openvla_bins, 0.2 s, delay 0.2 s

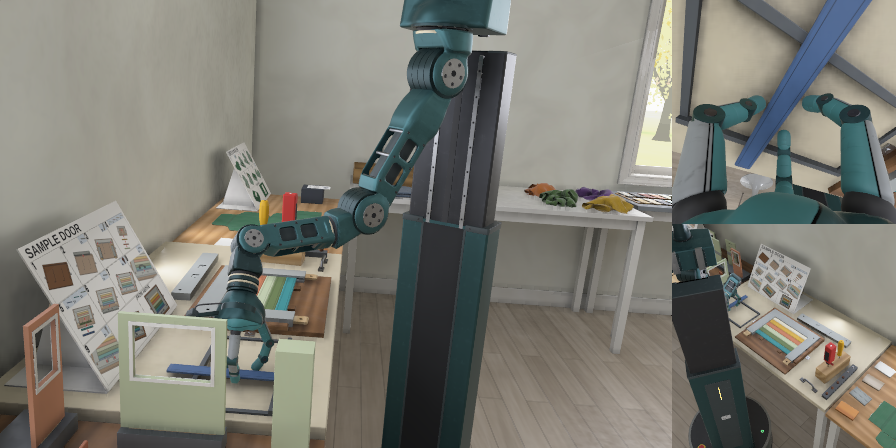R -190 280 1129, -7 97 24, 5 -24 97, 50, tips 0 -34 152, 29 17 152, -29 17 152. Base. Camera 1379, 7 -97 -24

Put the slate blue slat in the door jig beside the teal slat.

128 128 128 128 128 128 79 128 130 128 126 127 128 130 127 128 128 128 128
